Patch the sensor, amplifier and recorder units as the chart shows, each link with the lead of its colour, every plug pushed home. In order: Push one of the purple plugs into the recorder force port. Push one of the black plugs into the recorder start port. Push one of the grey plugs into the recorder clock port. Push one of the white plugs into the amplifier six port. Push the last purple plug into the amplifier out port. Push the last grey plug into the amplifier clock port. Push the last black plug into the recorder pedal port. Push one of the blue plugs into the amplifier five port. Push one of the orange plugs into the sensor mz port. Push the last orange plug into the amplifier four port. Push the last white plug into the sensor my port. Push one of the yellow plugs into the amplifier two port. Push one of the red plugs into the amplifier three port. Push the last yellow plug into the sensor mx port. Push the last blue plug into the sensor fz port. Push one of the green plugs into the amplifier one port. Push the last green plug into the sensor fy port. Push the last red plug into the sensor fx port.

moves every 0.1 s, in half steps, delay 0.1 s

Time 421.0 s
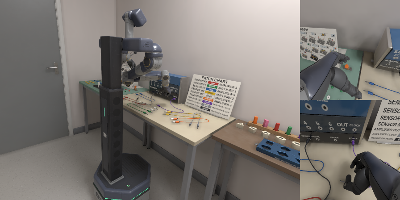C518 R534601593454585526582530549011t518528607i518566608m507544574r490540566l479539559e462565569 L461563701536590475478482404096t515512623i521394624m504394625r487393622l472396602e403571650

R532500420504446494500
R528502424504450494500e606544519
R524502438502462496500e592464577
R516500458502472498500e583400614
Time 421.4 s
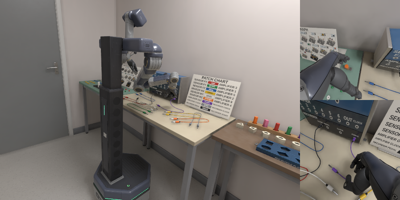C518 R540601577451587511561525576011t518528607i518566608m507544574r490540566l479539559e485571577 L461563701536590475478483404096t515512623i521394624m504394625r487393622l472396602e403571650

R510498472502478500500e577404588
R510500474502480500500e570432554
R512500470502480498500e568444536
R514500466502478498500e572450526
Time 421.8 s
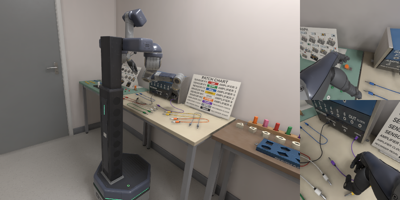C518 R542601571451587505548523585011t518528607i518566608m507544574r490540566l479539559e501554592 L461563701536590475478482404096t515512623i521394624m504394625r487393622l472396602e403571649

R524500450502466496500e602440519
R534502434504452496500e632438503
R540502426508444496500e632450485
R542502424508444496500e612468471
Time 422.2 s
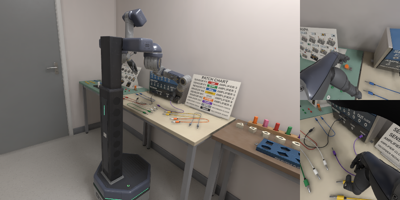C518 R549602557453588492518518597011t518528607i518566608m507544574r490540566l479539559e527542592 L461563701536590475478482404096t515512623i521394624m504394625r487393622l472396602e403571649

R544504426508444498500e596474465
R544504428508444498500e586472461
R544504430508444498500e576470460
R546506432506444500500e568468458
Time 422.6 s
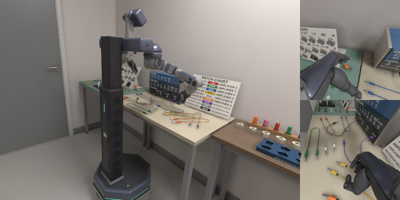C518 R559603541461590480476511597011t518528607i518566608m507544574r490540566l479539559e547536584 L461563701536590475478483404096t515512623i521394624m504394625r487393622l472396602e403571649

R550508432506444502500e564466454
R550508434508444502500e560466450
R550510434508446502500e552462452
R548510434506446504500e548470448
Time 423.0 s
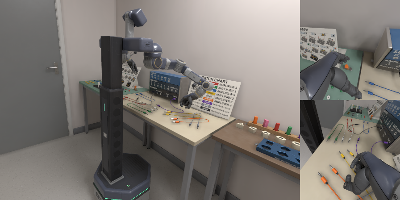C518 R571605526470591471438505578011t518528607i518566608m507544574r490540566l479539559e561528572 L461563701536590475478482404096t515512623i521394624m504394625r487393622l472396602e403571649

R546514436506448504500e540482450
R542522438506452504500e534486452
R526532452502466502500e530494456
R512538470500482500500e518504470
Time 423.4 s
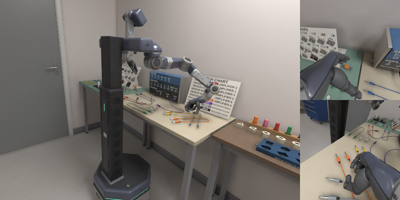C518 R580610513478591465415500553011t518528607i518566608m507544574r490540566l479539559e569525561 L461563701536590475478483404096t515512623i521394624m504394625r487393622l472396602e403571649

R502528486500492500500e508504484
Re502504496
hold
hold
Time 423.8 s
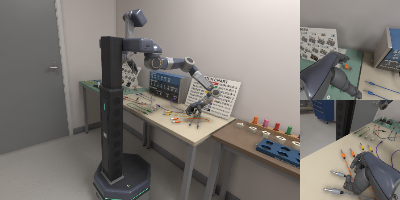C518 R581614511480591464413500550011t518528607i518566608m507544574r490540566l479539559e570526559 L461563701536590475478483404096t515512623i521394624m504394625r487393622l472396602e403571650

hold
R498500498
hold
R496500498
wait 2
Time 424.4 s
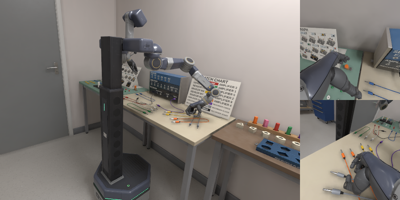C518 R580614511480591464413500550011t518528607i518566608m507544574r490540566l479539559e570526559 L461563701536590475478483404096t515512623i521394624m504394625r487393622l472396602e403571650

hold
R494520492502496500500e506498488
R490540484502492500500e510498478
R488546478500494498500e514508472
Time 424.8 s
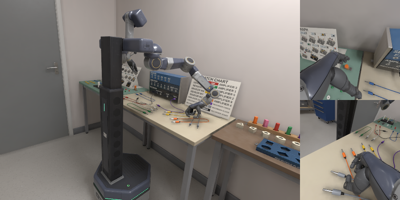C518 R579618510481591465412500547011t518528607i518566608m507544574r490540566l479539559e572526557 L461563701536590475478482404096t515512623i521394624m504394625r487393622l472396602e403571650

R488548476500496498500t500501500e512516472
R490540482t500504498i500496499m500500499r500500499
R494528490t500502499i500498500m499500500r499500500
R496514496t500505498i501495498m500500499r500500499l500500499
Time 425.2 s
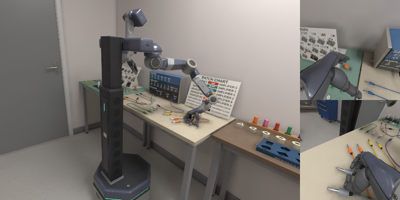C518 R577627506482592464411500546007t518531605i518563607m506544573r490540566l479539559e573530552 L461563701536590475478483404096t515512623i521394624m504394625r487393622l472396602e403571649

Rt501509496i502491496m500500497r500500497l501500497
Rt502516492i503485492
Rt502518491i503484491m500500497r500500497l501501497
Rt501513494i502488494m500500497r500500497l501501498
